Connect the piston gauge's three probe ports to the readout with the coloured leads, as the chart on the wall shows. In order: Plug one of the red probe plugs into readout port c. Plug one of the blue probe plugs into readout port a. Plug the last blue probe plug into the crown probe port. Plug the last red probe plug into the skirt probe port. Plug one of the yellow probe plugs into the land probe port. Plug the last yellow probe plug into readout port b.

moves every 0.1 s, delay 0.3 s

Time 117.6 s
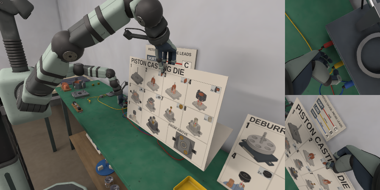C523 R523530386505600505562493578000t513532604i518543606m504540603r490538602e445509374 L475625511575557466543419460014t514479590i514441591m505463565r492466556e388558522

L464466521512523494500i500502500
L462473526513524494500
L459480529513524494500
L456488530512523494500
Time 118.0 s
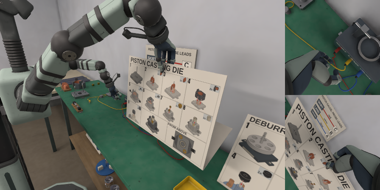C523 R522530386505600505562493578000t513532604i518543606m504540603r490538602e445509374 L460610516568557454520425437013t514478590i514443592m505463562r492466556e372551537

L454493531512522494500
L454496531512522494500e445507515
L455498532512522494500e444511511
Rt505539473m501486491 L455499531511522494500
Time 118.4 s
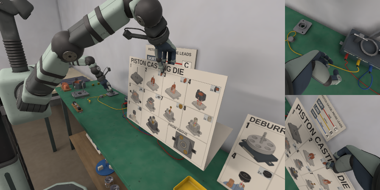C523 R523530386505600505562493578000t513532604i518543606m504540603r490538602e445509374 L444605526557561445494436424012t514478590i514443592m505463562r492466556e355548545

L454500531511522494500
L454499531512522494500
L454500532512522494500
L455503531512522494500
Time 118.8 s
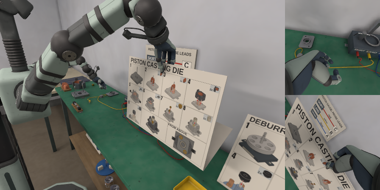C523 R522530386505600505562493578000t513532604i518543606m504540603r490538602e445509374 L423604541543567439460453421012t514478590i514443592m505463562r492466556e325552550

L456509530513523494500
L458517528513524494500
L463525525513524493500
L466534522513523493500
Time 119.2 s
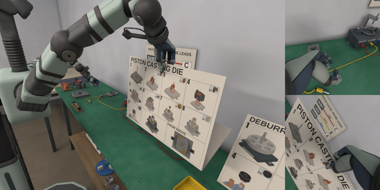C523 R522530386505600505562493578000t514532604i518543606m504540603r490538601e445509374 L403606554529575440432472432012t514478590i514443592m505463562r492466556e307555546

L470539519513522494500
L478541512512520495500
L486539505511519495500
L493532499508515496500
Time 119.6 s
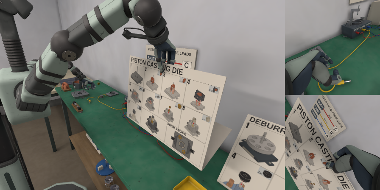C523 R522530386505600505562493578000t514532604i518543606m504540603r490538601e445509374 L389620564517583447411490455012t514478590i514443592m505463562r492466556e301559544

L498522496506510497500
L500511496
hold
L499499499500500500500
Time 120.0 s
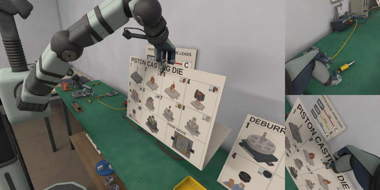C523 R522530386505600504562493578000t514532604i518543606m504540603r490538601e445509374 L385634565511588454403499475012t514478590i514443592m505463562r492466556e304562546

hold
hold
hold
hold
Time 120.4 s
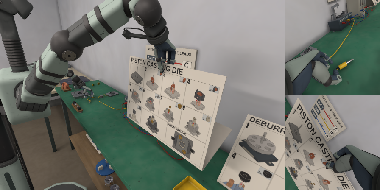C523 R522530386506600505562493578000t514532604i518543606m504540603r490538601e445509374 L385635565511588455403500476012t514478590i514443592m505463562r492466556e304562546

hold
hold
L500499499
hold
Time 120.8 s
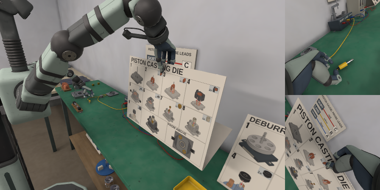C523 R522530386505600504562493578000t514532604i518543606m504540603r490538601e445509374 L385635565511588455403500476012t514478590i514443592m505463562r492466556e304562546

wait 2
L502506494
L505513490
L505515490e505509501
L503512492e503509501
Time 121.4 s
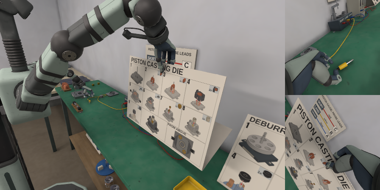C523 R522530386505600504562493578000t514532604i518543606m504540603r490538601e445509374 L386635565511588455403500476012t514478590i514443592m505463562r492466556e305562546

L500511493e503504502
L500507495e503502501
L500504497e503501501
hold
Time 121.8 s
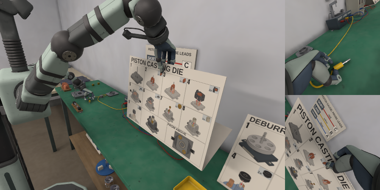C523 R522530386505600504562493578000t514532604i518543606m504540603r490538601e445509374 L388641561511588454403500476012t514478590i514443592m505463562r492466556e306565546

hold
hold
hold
Rt503539473i496478488m501486490r501496497 Lm501500501
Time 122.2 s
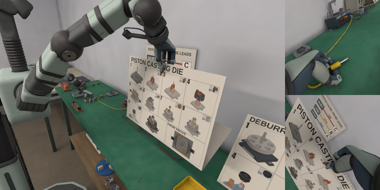C523 R522530386506600504562493578000t514532604i518543606m504540603r490538601e445509374 L388642560511588455403500476012t514478590i514443592m505463562r492466556e306565546

hold
hold
L498500500t500497500i500503500
L498500501t500496500i500505500
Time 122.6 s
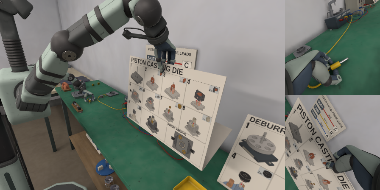C523 R522530386505600505562493578000t513532604i518543606m504540603r490538601e445509374 L388642560511588455403500476012t514478590i514443592m505463562r492466556e306565546

Lt500496500
L498500500t500497500i500505500
Li501505500
Lt500498500i501505500
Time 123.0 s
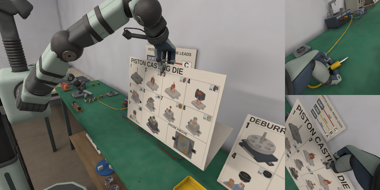C523 R522530386505600505562493578000t513532604i519543606m504540603r491538601e445509374 L388642560511588455403500476008t514476590i515447592m506463563r492466556e306565546

Lt500502500i500501500
L499501499t501494497i501506496m499500498r500500498
Lt502486493i503513491m500500497
Lt502481490i504517488r500500497
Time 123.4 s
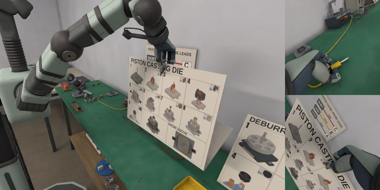C523 R522530386505600505562493578000t513532604i519543606m504540603r491538601e445509374 L388642560511588455403500476004t515474590i515451592m506463563r492466556e306565546

Lt502484492i503514491m500500497
Lt501487495i502511494m500500497r500500498
Lt500492497i501507497r500500498
Lm500500497r500500498
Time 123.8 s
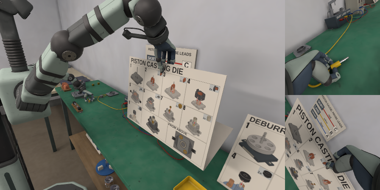C523 R522530386505600505562493578000t513532604i519543606m504540603r491538601e445509374 L387643560511588455403500476002t515473589i516452590m506463560r492466553e306565546

Lt501490496i501510495r500500498
L499500500t502487494i503513493m500500497r500500498
Rr500497498 L499496500t502485492i503514491r500500498
L499490499t502483491i503516489m500500498r500500498
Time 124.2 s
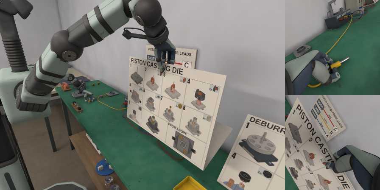C523 R522530386505600505562493578000t513532604i519543606m504540603r491538601e445509374 L388643560511588455403500476002t515473590i515452591m506463557r492466551e306565546

L498481497t502487494i503512493m500499498r500499498
L495475494t501492497i502508496r500499498
L486471487
L478470479r499499499
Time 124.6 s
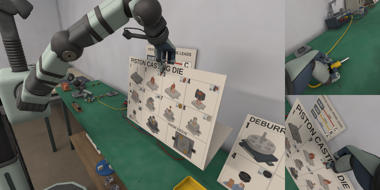C523 R522530386505600504562493578000t513532604i519543606m504540603r490538601e445509374 L387640560511588454403500476002t515472589i515452591m506463554r492466549e304564546

Rr500498499 L477471471t501491496i501509495
L481472466t502489494i501511493
L493475461t502487493i501513491
L504477457499499500500t503485492i502514490
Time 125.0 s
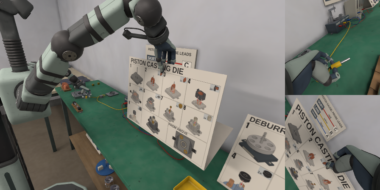C523 R522530386505600504562493578000t513532604i519543606m504540603r490538601e445509374 L381628554511589455403500475003t514473590i517452592m506462553r491464547e292562540

L515480456499497500500t503483491i504516489
L523481458500495500500t503481490i504517488
L529482462500493500500
L534483466499491500500
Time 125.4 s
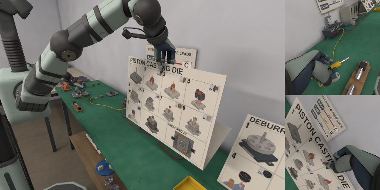C523 R522530386505600504562493578000t513532604i519542606m504540603r489539601e446509374 L380618537512588455403500474002t515472589i515452591m506462553r491464547e285562535

L538484470499490499500
L540485473500489499500t502484491i504516490
L539486476500488499500t502483490i504516489e554485520
L536486478500488500500t502484491e557483516
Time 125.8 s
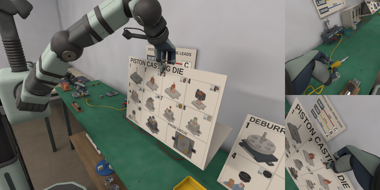C523 R522530386506600504562493578000t513532604i519542606m504540603r489539601e445509374 L394611522517588456407499464002t515472590i515452591m506462553r491464547e296559542

L529489481500491500500t502486492i503514491e552484510
L521491486500494499500t501490495i502510494m500500499r500499499e537487505
L509496493500496499500t501493497i502508496e519495502
L501498498
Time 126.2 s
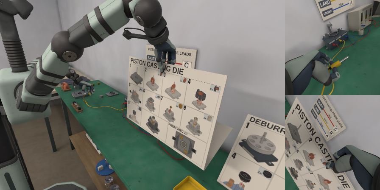C523 R523530386505600504562493578000t513532604i519542606m504540603r489539601e445509374 L410605512524588460414500449002t515472590i515452591m506462553r491464547e319552549

hold
hold
hold
hold
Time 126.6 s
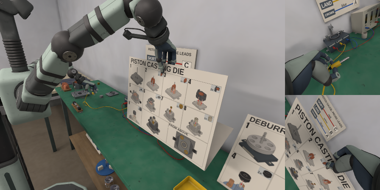C523 R523530386505600505562493578000t513532604i519543606m504540603r489539601e445509374 L415604509526588461416500445003t515473590i517452592m506462552r491463546e324550549

L498500501
L498500501
hold
hold
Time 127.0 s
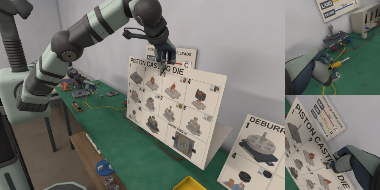C523 R523530386505600505562493578000t513532604i519542606m504540603r489539601e445509374 L415604509526588461416500445003t515473590i517452592m506462552r491463546e324550549

B500498500
B500491500
B500481500
B500471500
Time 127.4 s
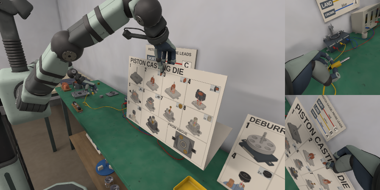C523 R522530386505600505562493578000t513532604i519542606m504540603r489539601e445509374 L414604510526588461416500445003t515473590i517452592m506462552r491463546e323550549

B499461500
B499453501
B499447501
B500443501
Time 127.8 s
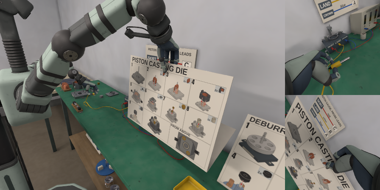C523 R527530380506600504562493578000t513532604i519542606m504540603r489539601e452509365 L419604503526588461416500445003t515473590i517452592m506462552r491463546e330550540

B499439500
L499500500 B499437500
Rm501485489 B499438500
B500440501
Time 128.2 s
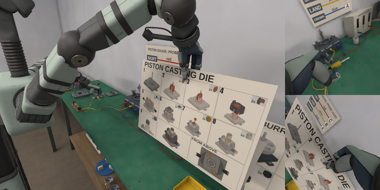C523 R541530361506600505562493578000t513532604i519543606m504540603r489539601e466509346 L433604484526588461416501445003t515473590i517452592m506462552r491463546e344550521

B499442501
B499448501
B499454500
B500462500
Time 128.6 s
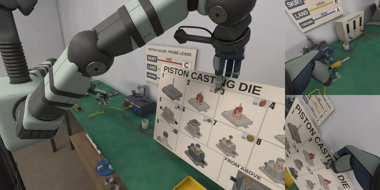C523 R556530342505600505562493578000t513532604i519543606m504540603r489539601e478509330 L447604465526588461417500445003t515473590i517452592m506462552r491463546e356550505

B500471500
B500481500
B500491500
Lt502492497i500509495m500500501r500501501
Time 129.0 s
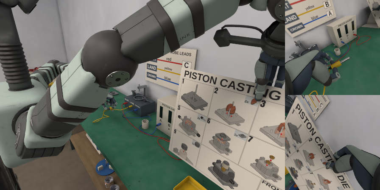C523 R568530326505600505562493578000t513532604i519543606m504540603r489539601e490509315 L459604449526588461417500445003t515473590i517452592m506462552r491463546e367551489

hold
hold
hold
hold
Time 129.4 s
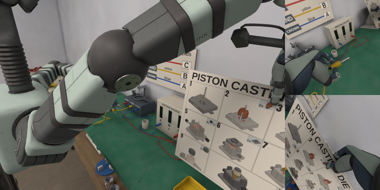C523 R570530323505600505561493579000t513532604i519542606m504540603r489539601e493509311 L462604446526588461417500445003t516473590i516452592m506462552r491464546e370551485

hold
hold
hold
L505501498497496500500
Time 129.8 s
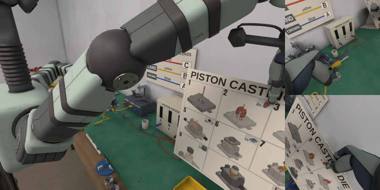C523 R570530323505600505562493578000t513532604i519542606m504540603r489539601e493509311 L462604446526588461417500445003t516473590i515452592m506462553r491464547e370550485

L513502494493492501500
L521504491489488503500
L527505489487484503500
L531506487485481503500
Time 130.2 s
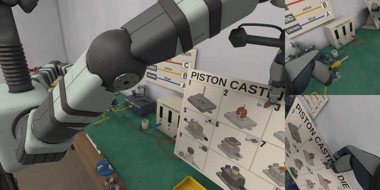C523 R570530323506600505562493578000t513532604i519542606m504540603r489539601e493509311 L463604446527588460418500443003t516473590i515452592m506462553r491464547e372550485

L533506486484480503500t501490496
L533506486483479504500t501488494i502510493
R497498500 L534506485482479504500t501486493i503512492e545503487
L533506485483479503500t502485492i503514490e541507486
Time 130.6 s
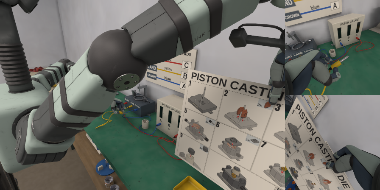C523 R571530323505600505562493578000t513532604i519542606m504540603r489539601e493509311 L476607440534580450435482426003t516473590i515452592m506462553r491464547e393547483

L533506486483480503500t502483491i502516489
L533507486483480503500t502482490i504517488
L532509486483479503500
L530513486483479503500
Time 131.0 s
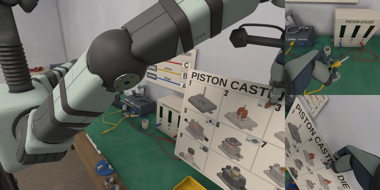C523 R571530322505600505562493578000t513532604i519542606m504540603r489539601e493509310 L490609434544570444457461418002t516472590i515452591m506462553r491464547e407548479

L529516486483480504500
L528519487483480504500
L527521488483479503500
L525522491484480503500
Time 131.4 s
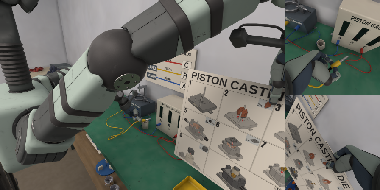C523 R571530322505600505562493578000t513532604i519542606m504540603r489539601e493509310 L506614428560557444488437423002t516472589i515452591m506462553r491464547e424553469

L523522493484481503500
L520520499486483503500
L517517506488485502500
L512513508490488501500t501486493i503514491r500499500
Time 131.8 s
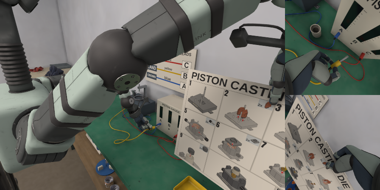C523 R571530322505600505562493578000t513532604i519542606m504540603r489539601e493509310 L517622423571549449510422438002t516472589i515452591m506462553r491464547e432560463

L508509508493491501500t500491496i502510494m500500499r500499499
L503504505496495501500t500493497i502508496
hold
hold
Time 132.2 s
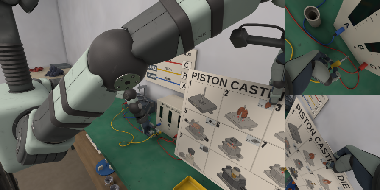C523 R571530322505600505562493578000t513532604i519542606m504540603r489539601e493509310 L526630425580543459525412459002t516472590i515452591m506462553r491464547e436567457

hold
hold
hold
hold
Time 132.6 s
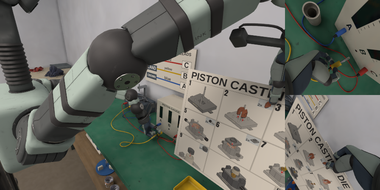C523 R571530322505600505562493579000t513532604i519542606m504540603r489539601e493509310 L527631426581542460527412462003t516473590i517452592m506462552r491463546e436568457

hold
L499498500
hold
L498498500
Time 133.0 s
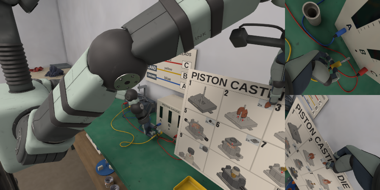C523 R571530322505600505562493579000t513532604i519542606m504540603r489539601e493509310 L527631426581542460527412462003t515473590i517452592m506462552r491463546e436568457

hold
hold
hold
L502499503498499502500
L506500506497497504500
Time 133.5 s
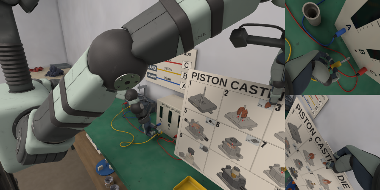C523 R571530322505600505562493579000t513532604i519542606m504540603r489539601e493509310 L527631426581542460527412462003t515473590i517452592m506462552r491463546e436568457

L508500507496496505500
L508499507496496505500
L507498507
L505498506499499501500
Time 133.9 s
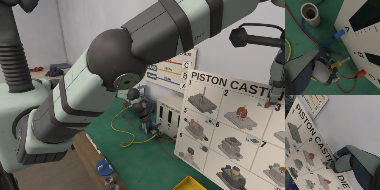C523 R571530322505600505562493579000t513532604i519542606m504540603r489539601e493509310 L529631428580545461533412466003t515473590i517452592m506462552r491463546e439567453

L504499506
Rt503539474m501484488 L504499505
L502499503
hold
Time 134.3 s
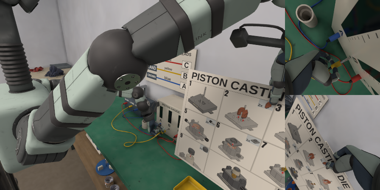C523 R571530322505600505562493578000t513532604i519542606m504540603r489539601e493509310 L533631431580546462536412469003t515473590i517452592m506462552r491463546e442566449

hold
hold
L499499501502495498500t502492497i500509495m500500501r500500501
L501499501503491497500
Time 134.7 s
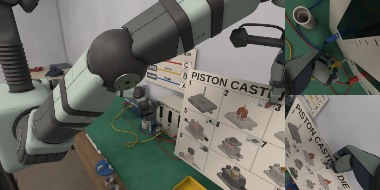C523 R571530322505600505562493579000t513532604i519542606m504540603r489539601e493509310 L534631431580546462536412469003t516473590i517452592m506462552r491463546e442566448

L501499502504490496500
L501499503505491495500
L502500505505492495500
L504500506504494496500t502489496i501510494
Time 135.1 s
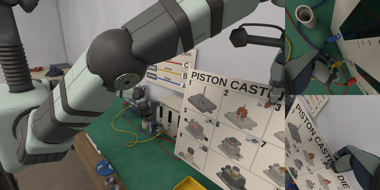C523 R571530322505600505562493579000t513532604i519542606m504540603r489539601e493509310 L535631432585545471536412469003t516473590i517452592m506462553r491463547e442567448

L506499508503497498500t503487494i502512492
L506499509t503486493i502514491
L506498509t503484491i503515490
L508498511t504482490i504516489
